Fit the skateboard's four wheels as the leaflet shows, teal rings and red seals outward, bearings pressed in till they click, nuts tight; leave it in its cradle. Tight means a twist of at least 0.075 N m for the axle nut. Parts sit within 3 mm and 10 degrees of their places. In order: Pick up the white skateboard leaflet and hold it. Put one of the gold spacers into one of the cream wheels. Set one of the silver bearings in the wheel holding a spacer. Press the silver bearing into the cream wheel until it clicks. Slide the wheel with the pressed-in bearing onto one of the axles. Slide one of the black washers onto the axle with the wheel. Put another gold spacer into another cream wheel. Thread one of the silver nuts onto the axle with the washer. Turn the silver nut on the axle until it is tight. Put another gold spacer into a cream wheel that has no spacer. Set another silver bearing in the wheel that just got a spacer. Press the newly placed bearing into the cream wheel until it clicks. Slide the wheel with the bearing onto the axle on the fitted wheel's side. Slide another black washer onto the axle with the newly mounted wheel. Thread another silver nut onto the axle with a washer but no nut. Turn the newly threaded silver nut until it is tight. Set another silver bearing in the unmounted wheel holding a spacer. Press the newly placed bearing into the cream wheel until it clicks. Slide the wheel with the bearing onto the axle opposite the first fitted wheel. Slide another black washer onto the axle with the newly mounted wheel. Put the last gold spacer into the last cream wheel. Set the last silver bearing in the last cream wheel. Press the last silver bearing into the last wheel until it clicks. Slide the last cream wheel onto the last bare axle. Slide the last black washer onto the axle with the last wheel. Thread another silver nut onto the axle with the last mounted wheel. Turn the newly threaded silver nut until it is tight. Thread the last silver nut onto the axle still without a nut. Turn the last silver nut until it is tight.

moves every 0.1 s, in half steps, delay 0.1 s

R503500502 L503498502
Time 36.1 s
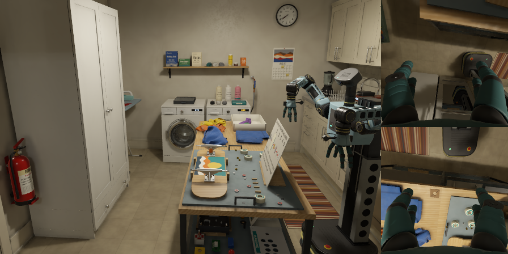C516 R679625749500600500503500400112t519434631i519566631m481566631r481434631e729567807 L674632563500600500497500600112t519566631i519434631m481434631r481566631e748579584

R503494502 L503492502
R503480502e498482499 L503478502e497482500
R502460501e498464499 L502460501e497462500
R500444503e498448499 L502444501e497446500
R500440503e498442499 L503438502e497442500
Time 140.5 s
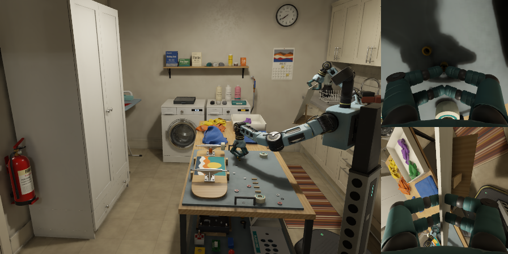C516 R746585821464590524575543451000t519493607i519506608m481506608r481493608e805591772 L582684707500600500419500559003t519509609i519489610m481494607r481506607e622634642

L525452533500510500500
L539450552500516500500
L549452570500522500500
L552456575500524500500
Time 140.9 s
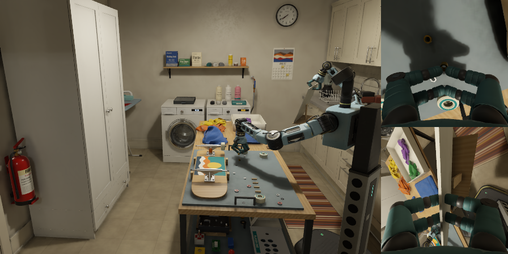C516 R746585820464590524575543451000t519493607i519506608m481506608r481493608e805591772 L585678712500600500422500562003t519509609i519489610m481494607r481506607e622633645

L554458576500524500500
L552458572500524500500e509476563
L547464561500522500500e506470554
L537470549500516500500e507474542
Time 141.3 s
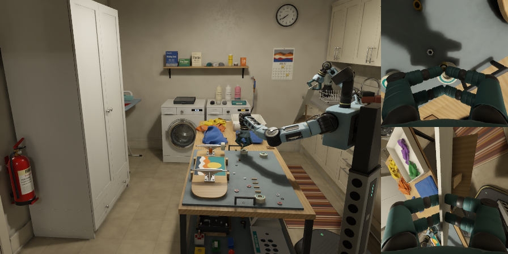C516 R746585821464590524575543451000t519493607i519506608m481506608r481493608e805591772 L594671725500600500431500572003t519508609i519489610m481494607r481506607e624630655

L522480528503510500500e503482527
L511490513
hold
hold
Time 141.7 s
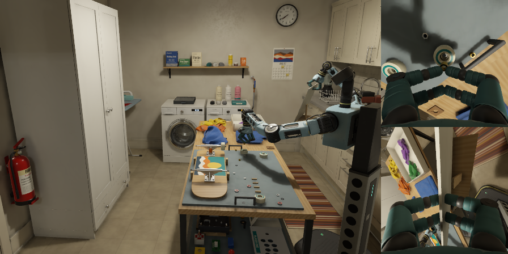C516 R746585821464590524575543451000t519493607i519506608m481506608r481493608e806591772 L599667731500600500437500577003t519508609i519489610m481494607r481506607e624627660

L501498496500500500500
hold
hold
L500514497
L500528497
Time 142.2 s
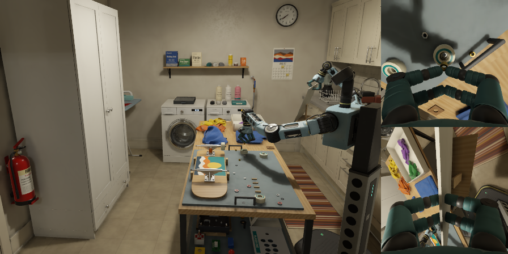C516 R746585821464590524575543451000t519493607i519506608m481506608r481493608e806591772 L599667731500600500437500577003t519508609i519489610m481494607r481506607e624627660

L499546494
L499556494i500510492
L499554494
L501544496
